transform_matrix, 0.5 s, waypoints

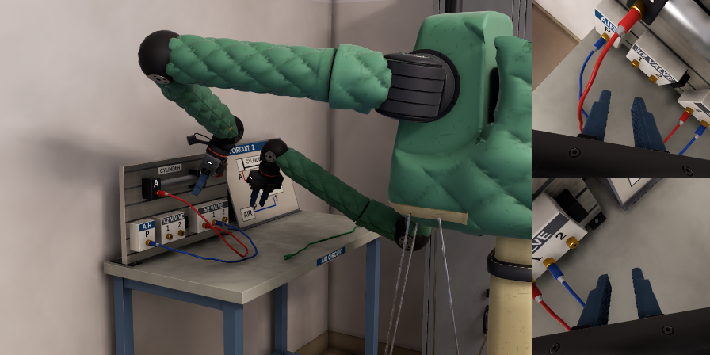R 803 -349 933, 44 -19 -88, -50 -86 -7, 26. L 823 -37 1023, 46 15 -88, 42 -90 6, 26. Base. Camera -378 1593 1381, 50 -85 -16, -86 -51 0
right matrix: 0.742 -0.503 0.443 0.803 -0.470 -0.862 -0.191 -0.349 0.477 -0.067 -0.876 0.933; gripper: 0.026
left matrix: 0.784 0.422 0.456 0.823 0.397 -0.905 0.155 -0.037 0.477 0.059 -0.877 1.023; gripper: 0.026
base: 0.000 0.000 0.000

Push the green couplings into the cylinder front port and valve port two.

right matrix: 0.439 -0.858 0.266 0.714 -0.759 -0.513 -0.401 -0.524 0.480 -0.026 -0.877 0.927
left matrix: 0.506 0.807 0.304 0.731 0.714 -0.589 0.378 -0.115 0.484 0.026 -0.875 0.972
